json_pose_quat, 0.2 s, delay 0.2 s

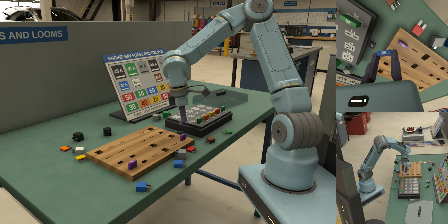R 361 -208 94, -18 1 -98, 8 100 0, 28. Base. Camera 576 676 429, -16 -93 -33, -99 17 0
{"arm": {"position": [0.361, -0.208, 0.094], "rotation": [0.090, -0.041, -0.995, -0.004], "gripper": 0.028}, "base": [0.000, 0.000, 0.000]}

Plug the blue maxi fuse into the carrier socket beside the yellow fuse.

{"arm": {"position": [0.299, -0.293, 0.102], "rotation": [0.298, -0.247, -0.919, -0.082], "gripper": 0.019}}
